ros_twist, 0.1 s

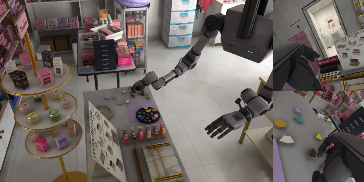R 395 -537 39, -5 -4 -100, 16 -99 3, 19, tips 15 23 108, 23 70 110, 5 43 74, -11 40 66, -27 37 59. L 570 189 312, 43 -34 -84, -86 13 -49, 96, tips 15 12 123, 26 -105 124, 5 -106 125, -16 -106 122, -40 -102 103. Base. Camera 1370 534 1102, -54 -61 -58, -75 66 0

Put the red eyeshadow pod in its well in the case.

right_twist: {linear: {x: -0.074, y: -0.224, z: -0.001}, angular: {x: 0.10, y: -0.04, z: 1.53}}
right_gripper: {position: 0.018}
right_thumb: {thumb_x: 0.000, thumb_y: 0.000, thumb_z: 0.000}
right_index: {index_x: 0.000, index_y: 0.000, index_z: 0.000}
right_middle: {middle_x: 0.000, middle_y: 0.000, middle_z: 0.000}
right_ring: {ring_x: 0.000, ring_y: 0.000, ring_z: 0.000}
right_little: {little_x: 0.000, little_y: 0.000, little_z: 0.000}
left_twist: {linear: {x: 0.000, y: 0.000, z: 0.000}, angular: {x: 0.00, y: 0.00, z: 0.00}}
left_gripper: {position: 0.096}
left_thumb: {thumb_x: 0.000, thumb_y: 0.000, thumb_z: 0.000}
left_index: {index_x: 0.000, index_y: 0.000, index_z: 0.000}
left_middle: {middle_x: 0.000, middle_y: 0.000, middle_z: 0.000}
left_ring: {ring_x: 0.000, ring_y: 0.000, ring_z: 0.000}
left_little: {little_x: 0.000, little_y: 0.000, little_z: 0.000}
cmd_vel: {linear: {x: 0.000, y: 0.000}, angular: {z: 0.00}}
